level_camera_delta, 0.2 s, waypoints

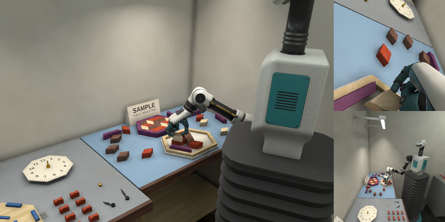R 61 661 1236, 0 100 0, -98 0 -22, 19, tips 18 23 107, 17 69 108, 7 45 63, -10 42 56, -22 41 51. Base. Camera 730, 1 39 92, 100 -2 0

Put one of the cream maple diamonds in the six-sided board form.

R498507491500505500485t500505498i501493498m500500501r500500500l501500501 B500500500
